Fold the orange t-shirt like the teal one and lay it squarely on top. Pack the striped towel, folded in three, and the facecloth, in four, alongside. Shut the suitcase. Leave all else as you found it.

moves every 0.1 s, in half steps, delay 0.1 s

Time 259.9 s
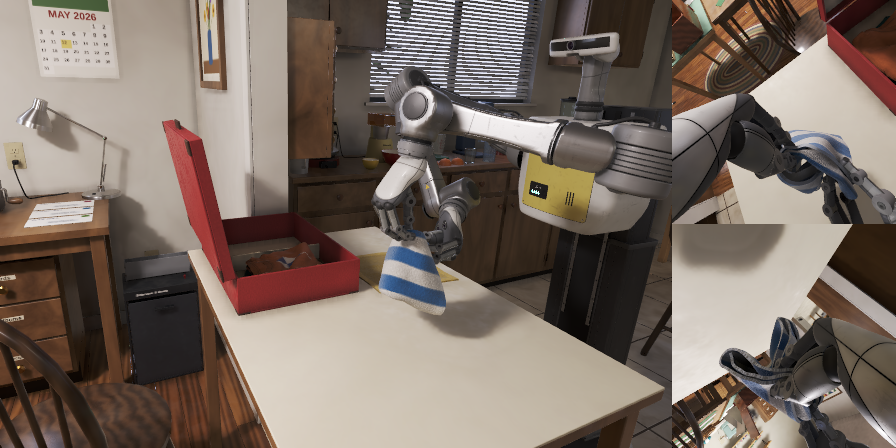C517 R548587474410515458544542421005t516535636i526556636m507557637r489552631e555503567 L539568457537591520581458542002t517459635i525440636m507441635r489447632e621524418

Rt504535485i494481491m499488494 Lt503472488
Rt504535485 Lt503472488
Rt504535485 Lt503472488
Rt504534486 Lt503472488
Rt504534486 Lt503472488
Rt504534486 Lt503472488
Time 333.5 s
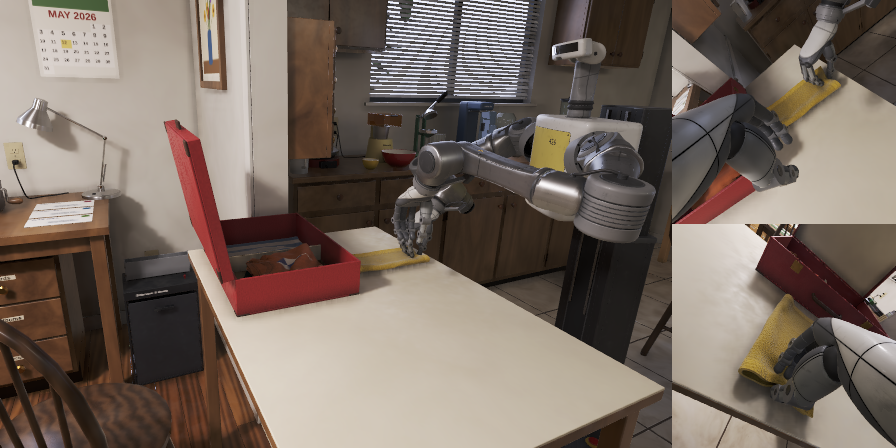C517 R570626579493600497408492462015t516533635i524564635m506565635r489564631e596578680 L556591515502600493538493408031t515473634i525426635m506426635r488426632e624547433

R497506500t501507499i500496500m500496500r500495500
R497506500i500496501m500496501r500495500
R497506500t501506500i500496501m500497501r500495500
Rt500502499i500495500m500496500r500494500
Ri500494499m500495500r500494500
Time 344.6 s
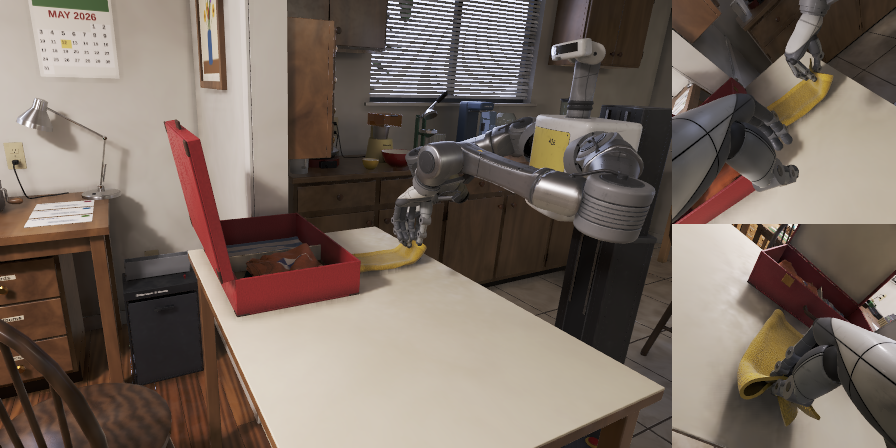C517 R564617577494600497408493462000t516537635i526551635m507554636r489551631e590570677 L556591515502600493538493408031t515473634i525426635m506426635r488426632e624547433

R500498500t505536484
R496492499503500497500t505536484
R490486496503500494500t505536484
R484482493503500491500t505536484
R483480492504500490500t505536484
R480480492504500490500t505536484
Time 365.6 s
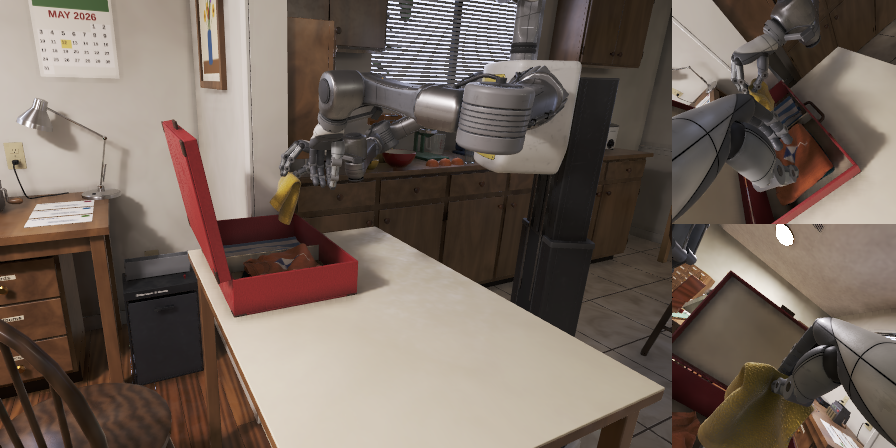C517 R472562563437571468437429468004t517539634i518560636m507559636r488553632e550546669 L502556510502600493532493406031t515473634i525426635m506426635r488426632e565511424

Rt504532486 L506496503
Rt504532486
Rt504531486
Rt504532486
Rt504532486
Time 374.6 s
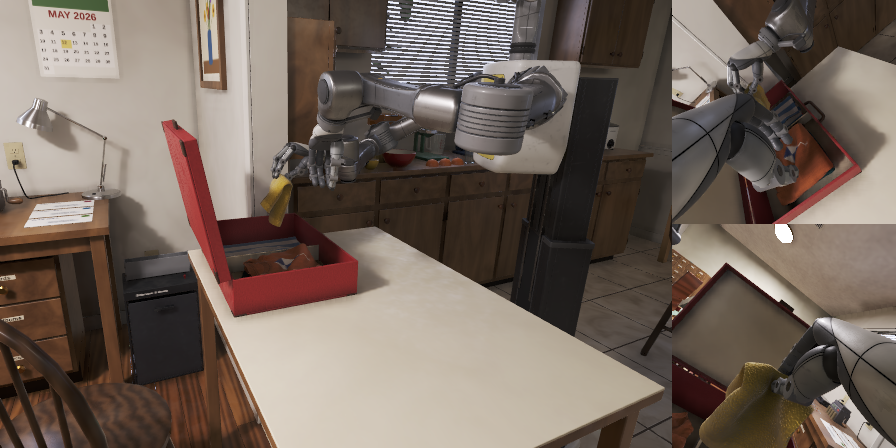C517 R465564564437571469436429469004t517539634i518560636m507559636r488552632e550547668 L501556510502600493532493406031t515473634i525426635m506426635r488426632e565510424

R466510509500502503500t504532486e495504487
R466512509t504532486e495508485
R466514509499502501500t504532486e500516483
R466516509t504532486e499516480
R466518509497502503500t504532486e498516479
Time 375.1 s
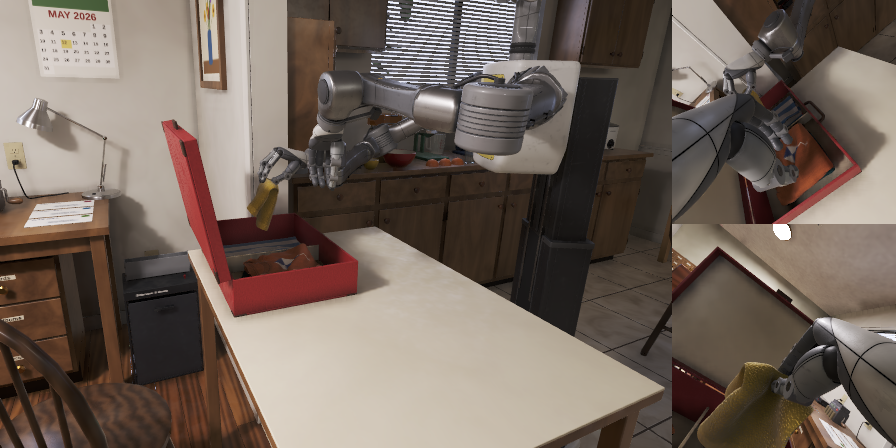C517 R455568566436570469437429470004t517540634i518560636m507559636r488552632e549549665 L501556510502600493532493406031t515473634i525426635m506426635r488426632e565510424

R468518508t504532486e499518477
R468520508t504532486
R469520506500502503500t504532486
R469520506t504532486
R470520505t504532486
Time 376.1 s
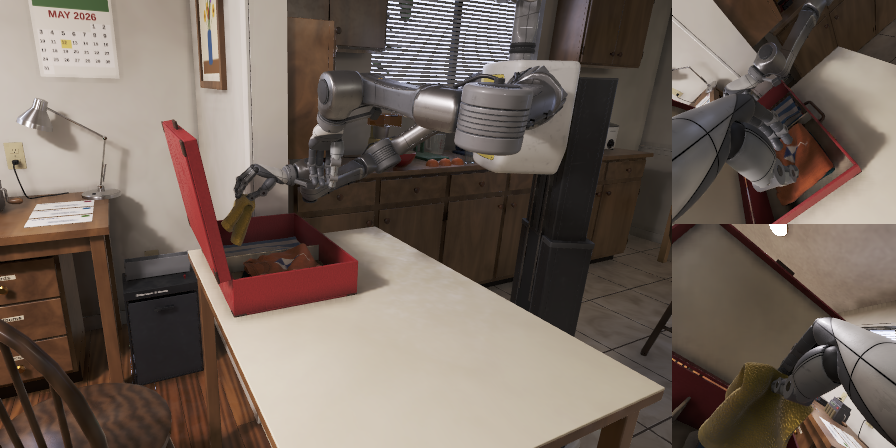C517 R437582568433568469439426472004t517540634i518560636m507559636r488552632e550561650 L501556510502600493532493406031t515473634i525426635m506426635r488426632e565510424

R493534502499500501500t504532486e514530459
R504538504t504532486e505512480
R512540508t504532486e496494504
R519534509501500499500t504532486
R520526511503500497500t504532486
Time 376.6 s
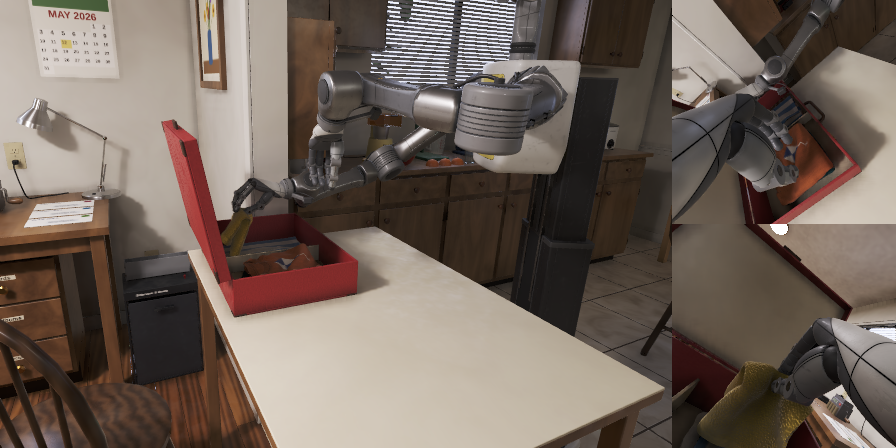C517 R436593569433567469439426472004t517540634i518560636m507559636r488552632e553566644 L501556510502600493532493406031t515473634i525426635m506426635r488426632e565510424

R524518509503500494500t504532486
R530512512503500491500t504532486
R536510515504500490500t504532486i503479491e512504528
R537510519505500489500t504532485e498482545
R534512516505500489500t504532485
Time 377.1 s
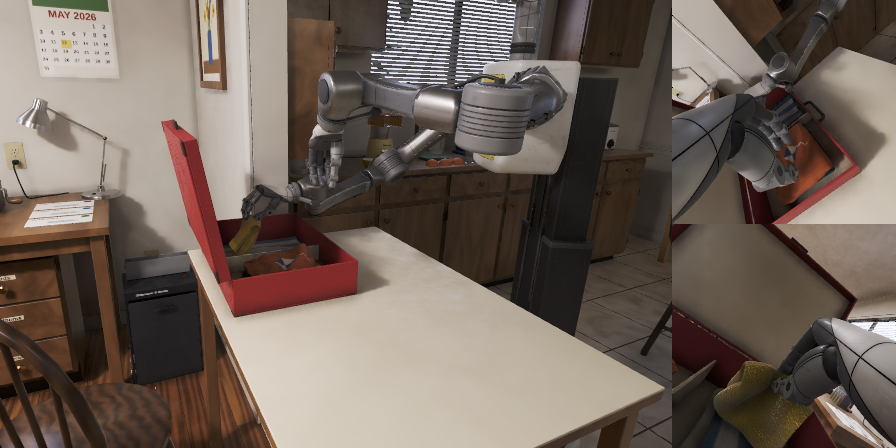C517 R443598572438573471434431469004t517539634i518560636m507559636r488552632e557570648 L501556510502600493532493406031t515473634i525426635m506426635r488426632e565510424

R530514515507502487500t504532485
R527516512505502486500t504532485
R527518512507500484500t504532485
R526518511508500483500t504532485
R522516512509500481500t504532485
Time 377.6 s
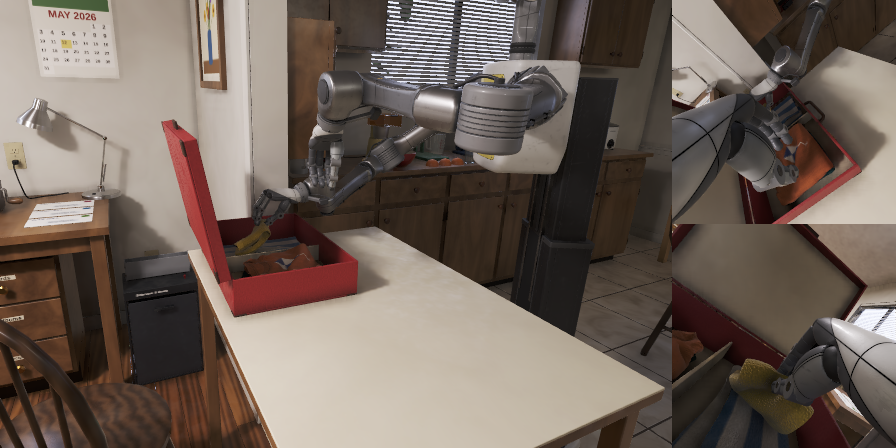C517 R450603575447582476426442466004t517539635i518560636m507559636r488552632e555561659 L501556510502600493532493406031t515473634i525426635m506426635r488426632e565510424

R520518511508500483500t504533485
R517516508508500483500t504533486
R514516508508500483500t504533486
R511516505508500486500t504533485
R510516504507500487500t504533485
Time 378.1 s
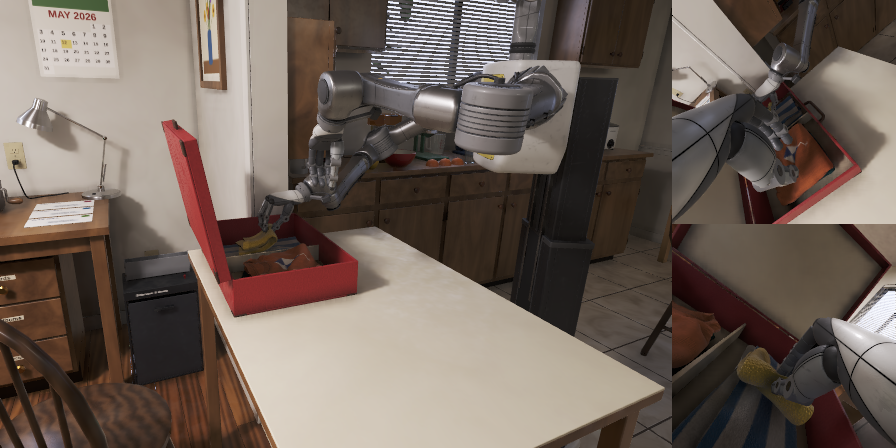C517 R455609578461590482418457463004t516538635i518559636m506558636r488552632e549551663 L501556510502600493532493406031t515473634i525426635m506426635r488426632e565510424

R509514505507500487500t504533485
R509512505505500486500t504534485e476464491
R509514505505500486500t504534485e477466489
R506512503505500489500t504534485i503480492e480472486
R506512503505500489500t504534485
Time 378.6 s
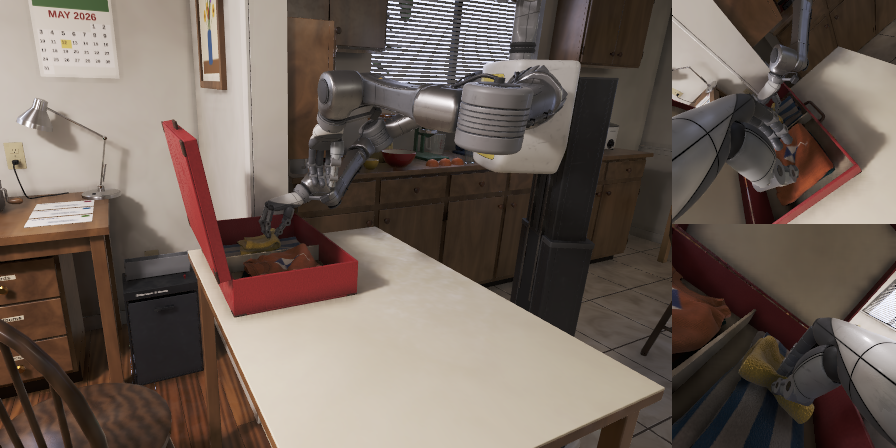C517 R457614579472595487413469461004t516538635i518559635m506558636r488552632e544543662 L501556510502600493532493406031t515473634i525426635m506426635r488426632e565510424

R506512503505500489500t504534485
R504510501505500491500t504535485
R501508501504500493500t504535485
Rt504535485
Rt504535484
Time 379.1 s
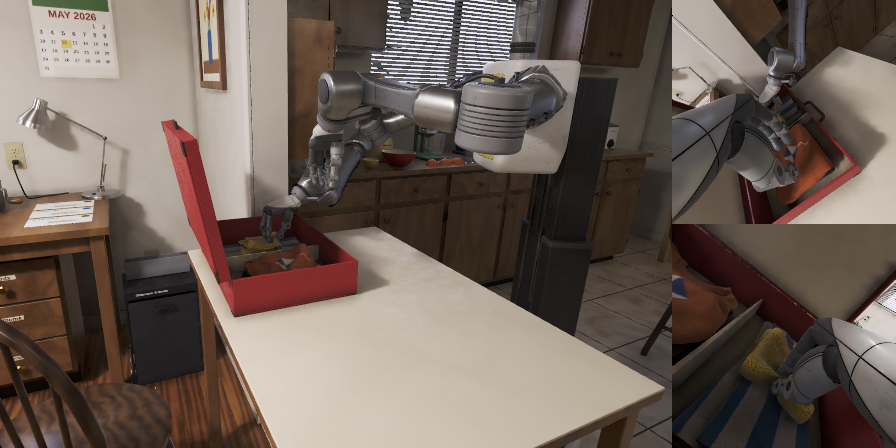C517 R458617579479597490411477460004t516537635i518558635m506557635r488552632e540538659 L501556510502600493532493406031t515473634i525426635m506426635r488426632e565510424

R504498501t504535484
Rt504535484
Rt504535484
Rt504535484
Rt504535484
R507498504t504535484
R513498507t504535484
R517500508501500499500t504535484
R517500508t504535484
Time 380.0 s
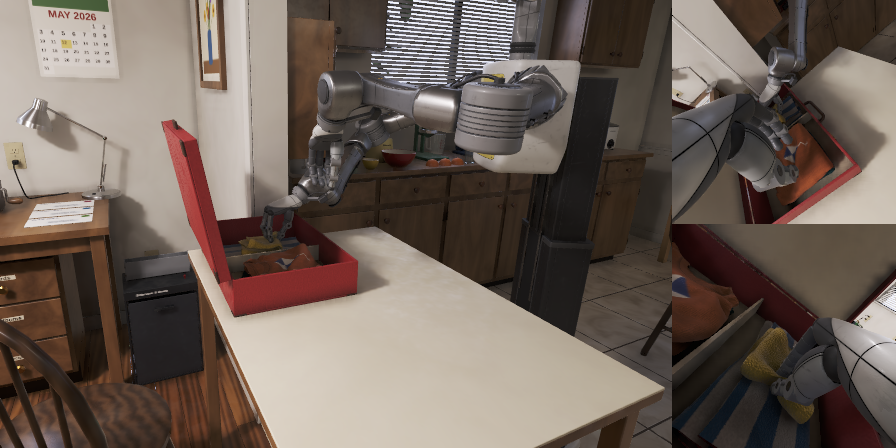C517 R459617579479597491411477460004t516537635i518558635m506557635r488552632e541538660 L501556510502600493532493406031t515473634i525426635m506426635r488426632e565510424

R517500508t504535484
R520500508t504535484
R517500508500500497500t504535484
R513500507t504535484
Rt504535484
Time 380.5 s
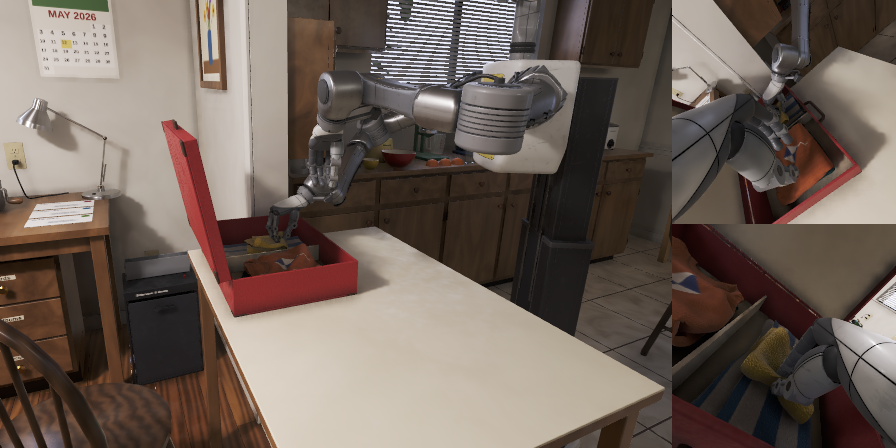C517 R463617581481598491411479460004t516537635i518558635m506557635r488552632e542538663 L501556510502600493532493406031t515473634i525426635m506426635r488426632e565510424

Rt504535484
R503498503t504535484
Rt504535484
Rt504535484
Rt504535484
Rt504535484
Rt504532487i503482493m499491496r500501500
Rt501517493i504492496m500501498r500508500
Rt499498498i506509499m500515501r500519500
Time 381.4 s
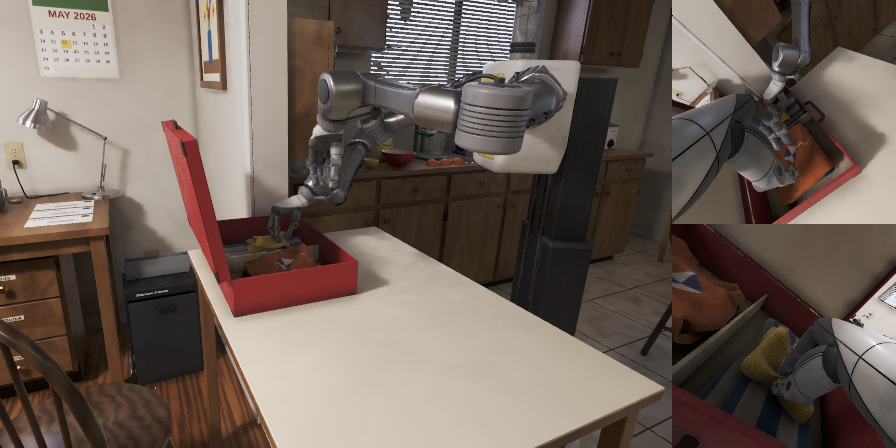C517 R464618582481598491411479459004t516538635i519558636m506557636r488552632e542538663 L501556510502600493532493406031t515473634i525426635m506426635r488426632e565510424

Rt498488500i503510499m501517500r501521500
Rt498487500i503516500m500514500
Rt498489500i503514500m500506499
Rt500497500i503511500m500501500
Ri501502500
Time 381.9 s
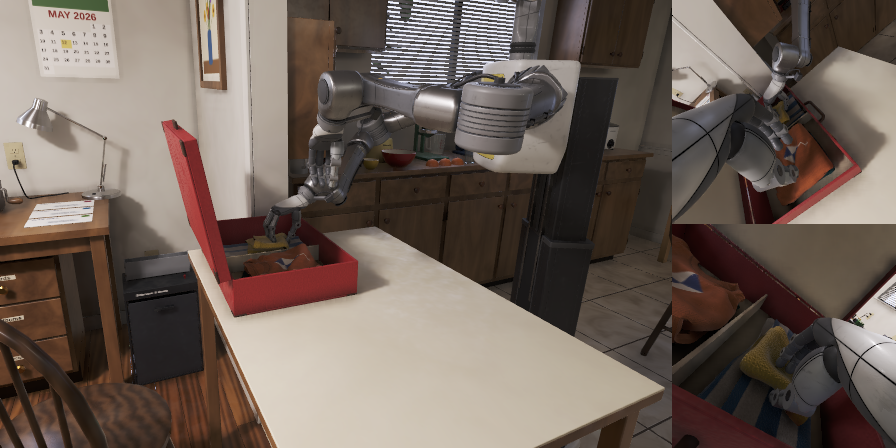C517 R464618582481598491411479459034t514525634i526577635m506576635r489575632e542537663 L501556510502600493532493406031t515473634i525426635m506426635r488426632e565510424

Rt500503500i499501500m500501500
Rt501507499i498498500m500500499r500498500
Rt501511498i499496500m500498499
Rt501512497i499494499
Rt500508498m500498500r500499500
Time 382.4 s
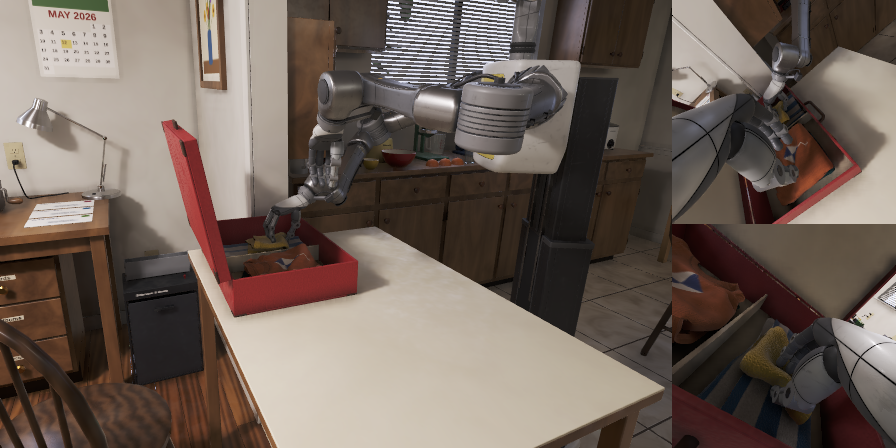C517 R464618582481598491411479459025t516534633i525576635m507574634r489573632e542537663 L501556510502600493532493406031t515473634i525426635m506426635r488426632e565510424

R503496503t499502500i500498500r499498500
R504492501501500499500t499497501i500501500
R506490503i500501501r500498500
R506488503501500499500t499496501
R504486504500500497500i500501501m500500501
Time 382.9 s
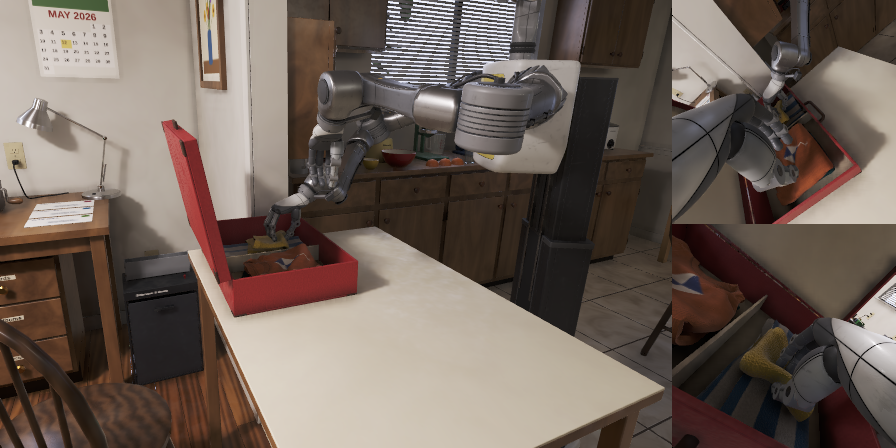C517 R465616582482598492411480459022t516536633i524574635m506573634r489571632e542536664 L501556510502600493532493406031t515473634i525426635m506426635r488426632e565510424

R504480504500500497500t499497501r500499500
R506474503501500499500
R506468503503500497500t499493501m500502500r500505500e487462502
R506462503e484458499
R507460504501500496500m500501500
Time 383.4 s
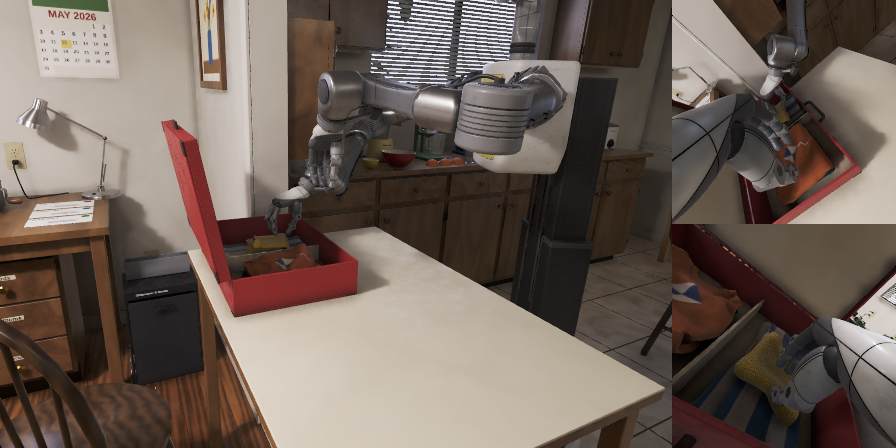C517 R465610582484598493410483459029t515530634i524575636m507574635r489572632e540530665 L501556510502600493532493406031t515473634i525426635m506426635r488426632e565510424

R509458505501500496500
R507458507503500494500
R507460507504500493500
R506458508504500490500
R507456510504500490500
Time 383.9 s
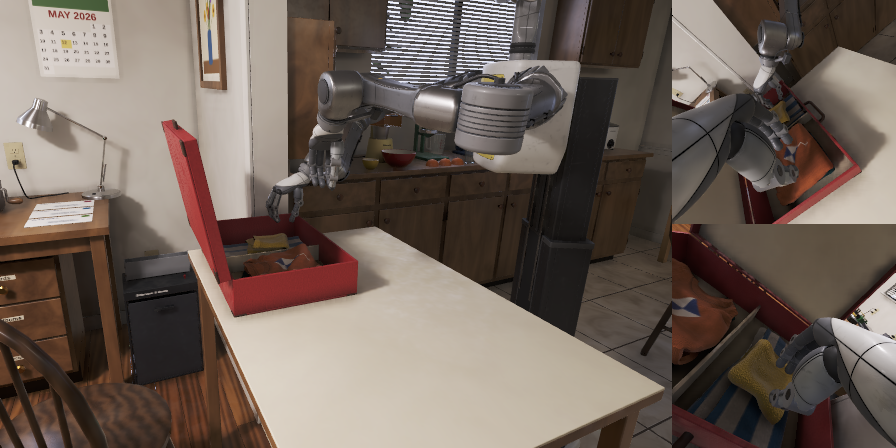C517 R467600584489599495410488459032t515527634i524575636m507575635r489575632e538518667 L501556510502600493532493406031t515473634i525426635m506426635r488426632e565510424

R507458510504500493500e490438493
R507458510504500493500e491442492
R506460511504500493500
R507462510504500493500
R507466510503500494500
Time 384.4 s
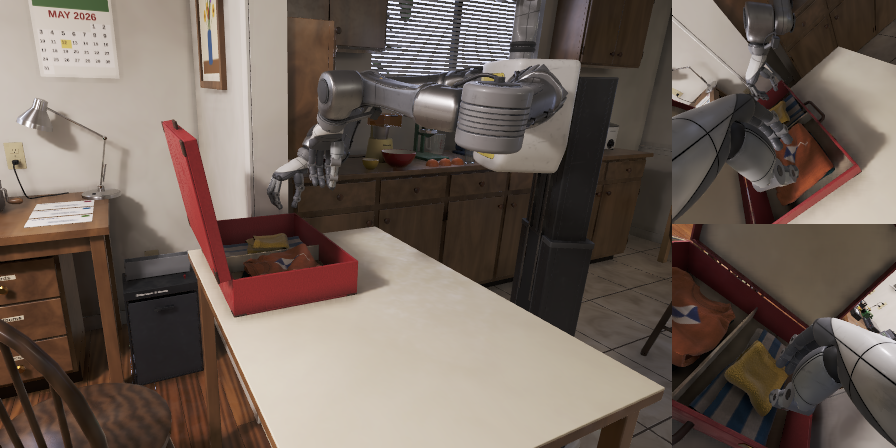C517 R469589586496600499409496459032t515527634i524575636m507575635r489575632e536503666 L501556510502600493532493406031t515473634i525426635m506426635r488426632e565510424

R507468510503500494500
R504474510501500496500
hold
hold
hold
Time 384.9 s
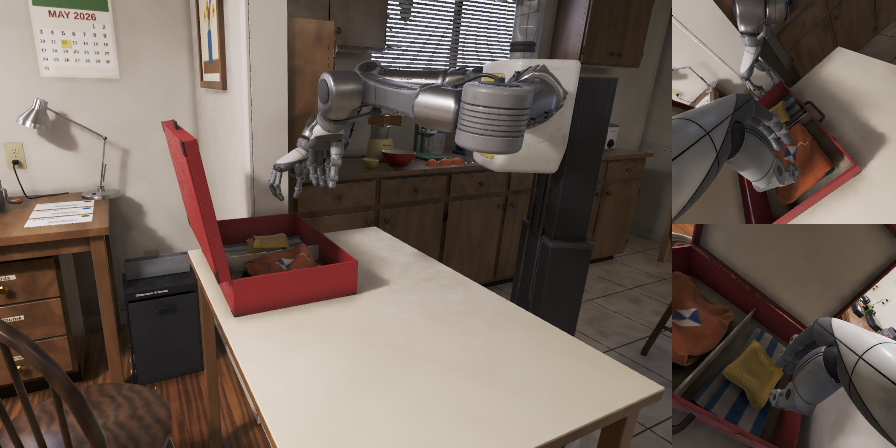C517 R470584588500600500409500459032t515527634i524575636m507575635r489575632e536495667 L501556510502600493532493406031t515473634i525426635m506426635r488426632e565510424

R504498501
R504498501
R506498506 L500492503500496500500t500501500i500499500r500499500
R512498511499498501500 L490478504501490501500
R517498517499498504500e509504517 L480466506504484501500
R520498519497498506500e513508524 L476462508504480501500
R522500521497496506500e516514529 L473460508506480503500
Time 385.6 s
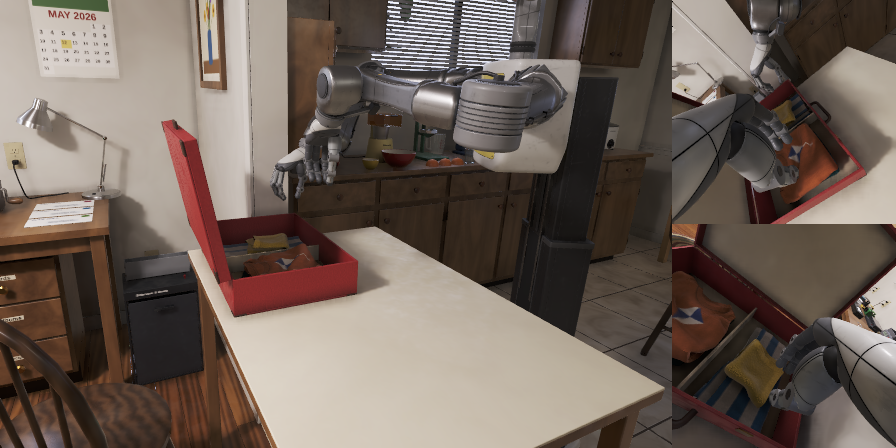C517 R471584589498600500409498458032t515527634i524575636m507575635r489575632e538495669 L499553511502600495539494408032t515473634i525425635m506426635r488425632e564509424

R523500522496496504500e518514531 L472458506506478503500
R523500522494496506500e519512532 L469454506504476504500
R525500523496496507500e522518535 L468456508506476503500
R525500523497496506500 L465456508506474503500
R526502525497496506500 L462456508506472503500
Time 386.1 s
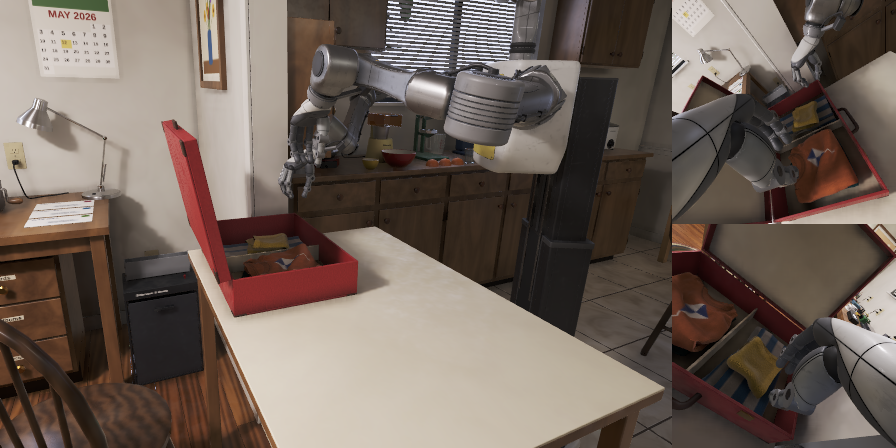C517 R477584594493600496411492455032t515527634i524575636m507575635r489575632e543498679 L490542512501600500557500418032t515474634i525425635m506426635r488425632e561507426

R525500526496496507500 L461456510506472503500
R528502526496496507500 L459456508506472503500
R529502528496496507500 L456458508506470506500
R529502528496496507500 L455460510506470506500
R528502529494496506500 L452462510507470504500
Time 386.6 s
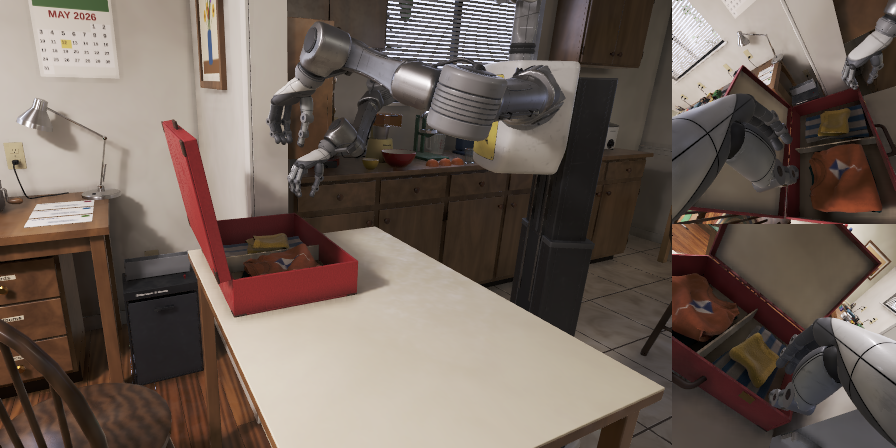C517 R483584601487599493414485452032t515527634i524575636m507575635r489575632e551503688 L479531514498600506576505436032t515474634i525425635m506426635r488425632e555505431

R528506529494496506500 L449464510506468503500
R528508529496494507500 L448468511506468503500
R528510529496494507500 L445466511507470504500
R529510528494496506500 L442466511507470504500
R529514530496496504500 L441468510507470501500
